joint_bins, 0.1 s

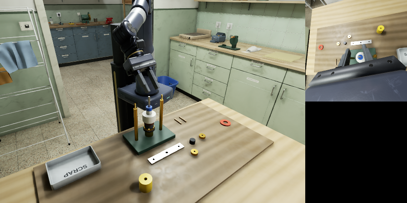R joints 57 19 83 38 58 111, 429 -351 1078, 65 -3 -76, -5 -100 0, 38. Torso joints 436. Base. Camera 849 -804 1360, -59 65 -48, 73 68 1

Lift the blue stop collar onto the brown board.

129 122 140 134 115 129 87 128 128 128 128
